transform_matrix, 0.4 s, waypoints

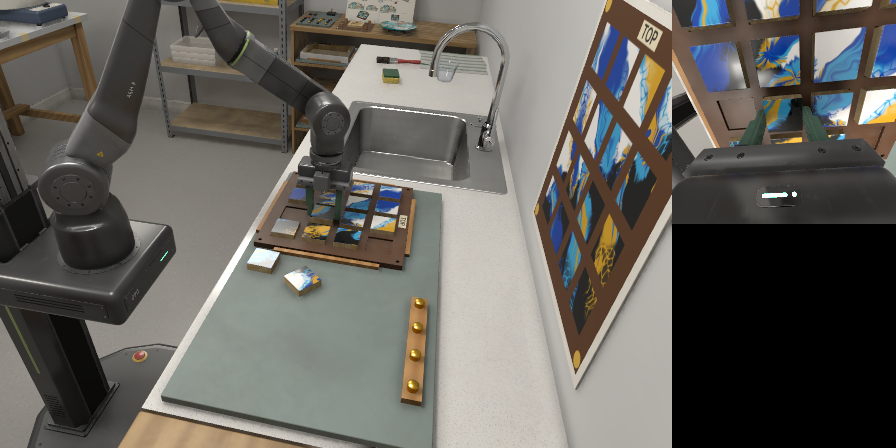R 524 157 49, 0 -1 -100, 100 -3 0, 51. Base. Camera 676 -714 642, -11 81 -58, 98 17 5
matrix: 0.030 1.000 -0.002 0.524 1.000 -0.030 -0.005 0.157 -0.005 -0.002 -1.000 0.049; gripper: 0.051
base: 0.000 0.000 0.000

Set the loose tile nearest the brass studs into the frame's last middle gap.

matrix: 0.030 1.000 -0.003 0.522 1.000 -0.030 -0.005 0.156 -0.005 -0.003 -1.000 0.044; gripper: 0.040
